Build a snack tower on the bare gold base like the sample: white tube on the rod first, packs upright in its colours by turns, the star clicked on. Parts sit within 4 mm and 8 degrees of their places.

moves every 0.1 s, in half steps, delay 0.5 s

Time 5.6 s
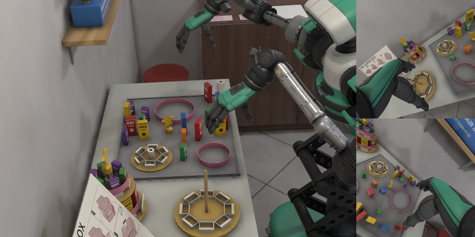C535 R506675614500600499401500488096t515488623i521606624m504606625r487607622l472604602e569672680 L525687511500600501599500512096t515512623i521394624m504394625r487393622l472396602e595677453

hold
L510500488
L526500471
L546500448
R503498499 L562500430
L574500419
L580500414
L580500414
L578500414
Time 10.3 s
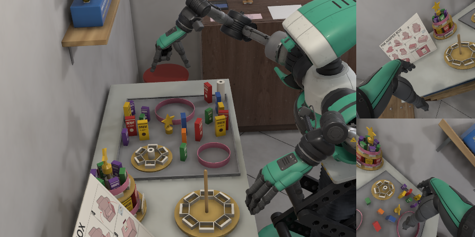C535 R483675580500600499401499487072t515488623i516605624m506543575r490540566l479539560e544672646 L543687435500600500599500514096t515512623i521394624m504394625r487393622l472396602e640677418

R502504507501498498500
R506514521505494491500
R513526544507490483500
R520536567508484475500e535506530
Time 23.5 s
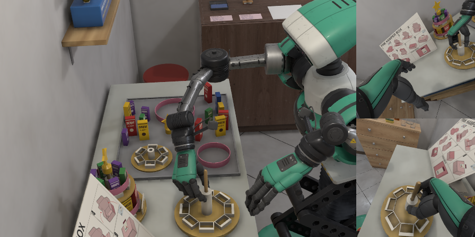C535 R503729486539592490468504405016t520524625i522566625m506543575r490540566l479539559e520684593 L543687434500600500599500514096t515512623i521394624m504394625r487393622l472396602e640677418

Ri495503501
Rt497499499i496502500
R502500501i497501500
R501498503i498501500
Rt499500500
R501496503
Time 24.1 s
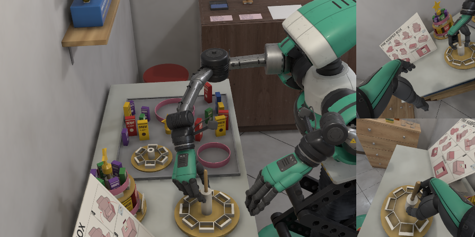C535 R503729486539592491468504405022t519520625i521571625m506543575r490540566l479539559e520684593 L543687434500600500599500514096t515512623i521394624m504394625r487393622l472396602e640677418

R501482503
R499456502
R500426500
R500398500e501450496
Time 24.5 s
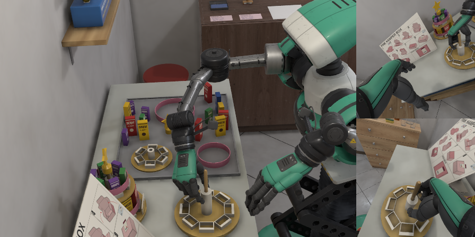C535 R503729486539592491468504405024t516519624i516573625m506543575r490540566l479539559e520684593 L543687434500600500599500514096t515512623i521394624m504394625r487393622l472396602e640677418

R500386506e504442501
R501392517499502502500e505446510
R500416546499506504500
R498446585498512508500
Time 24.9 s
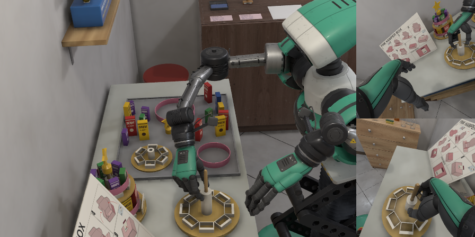C535 R503725486539592490468504405024t515519624i516573626m506543575r490540566l479539559e520682593 L543687434500600500599500514096t515512623i521394624m504394625r487393622l472396602e640677418

R496476616497516510500
R499492630499516510500e535498633
R498504632499518510500e547502628
R499512630499518510500e560508626
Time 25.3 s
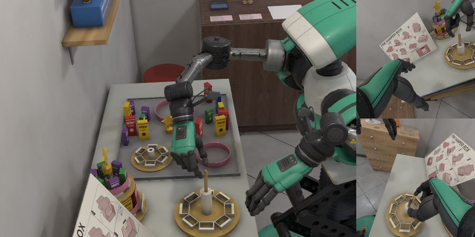C535 R503703488538592490467503406024t515519624i516573626m506543575r490540566l479539559e521671594 L543687434500600500599500514096t515512623i521394624m504394625r487393622l472396602e640678417

R499518628501518511500e567516614
R499522630501518511500e576520604
R497524629501518511500e585524596
R497526627501516511500e592524586
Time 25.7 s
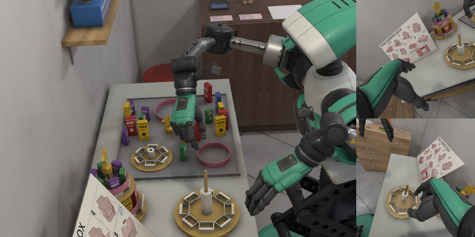C535 R502696509531594485457499410024t515519624i515573626m506543575r490540566l479539559e525669617 L543687434500600500599500514096t515512623i521394624m504394625r487393622l472396602e640678418

R499530628503516511500e601524578
R498530625503518511500
R498532625503518509500
R498534625503518509500
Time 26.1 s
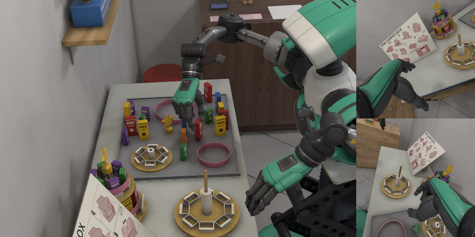C535 R501699536520596480446494416024t515519624i515573626m506543575r490540566l479539559e539672641 L543687434500600500599500514096t515512623i521394624m504394625r487393622l472396602e640678418

R498536623503518511500
R497538621503518511500
R497538621503518509500
R497540621503520509500
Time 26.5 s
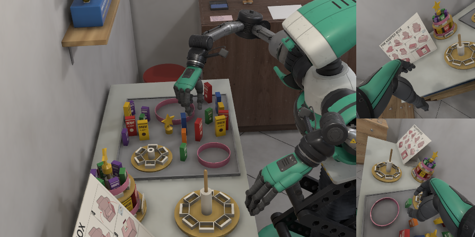C535 R500705562509597478436489424024t515519624i515573626m506543575r490540566l479539559e560677658 L543687434500600500599500514096t515512623i521394624m504394625r487393622l472396602e640678418

R498544619503520509500e582514501
R498548619505518510500
R497552615505518510500
R497560608504518508500
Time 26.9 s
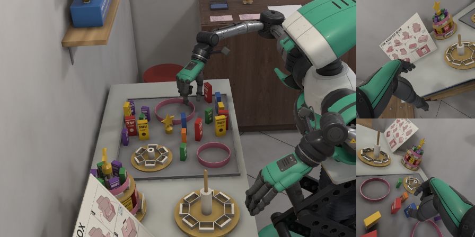C535 R499713588498598479427484433024t515519624i515573626m506543575r490540566l479539559e583681666 L543687434500600500599500514096t515512623i521394624m504394625r487393622l472396602e640678418

R498560585504514508500
R499556554503508505500
R500540527503504503500
R501518511
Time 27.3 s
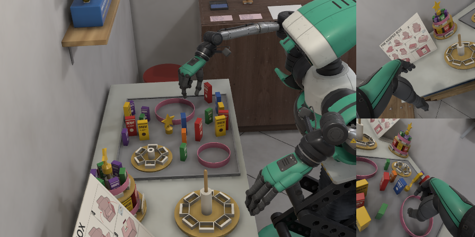C535 R498722613488598482420480444024t515519624i515573626m506543575r490540566l479539559e600684666 L543687434500600500599500514096t515512623i521394624m504394625r487393622l472396602e640677418

hold
hold
hold
hold
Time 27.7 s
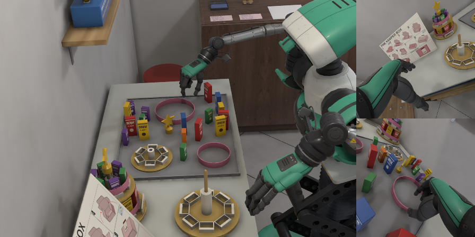C535 R497734632482597485416477451024t515519624i515573626m506543575r490540566l479539559e607684665 L543687434500600500599500514096t515512623i521394624m504394625r487393622l472396602e640677418

R498500499
R499498497
hold
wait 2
R500506500t500506500i500494500
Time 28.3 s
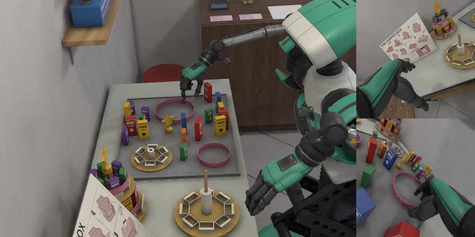C535 R497737633481597486416477452024t515519624i515573626m506543575r490540566l479539559e608684665 L543687434500600500599500514096t515512623i521394624m504394625r487393622l472396602e640677418

R500514500t500511500i500489500
R500520500t500512500i500489500e500510500
R500524500t500504499i500496499m500500499e500510500
R499522502t499500500i500497500e496504501
R500522500t500499500i500499500
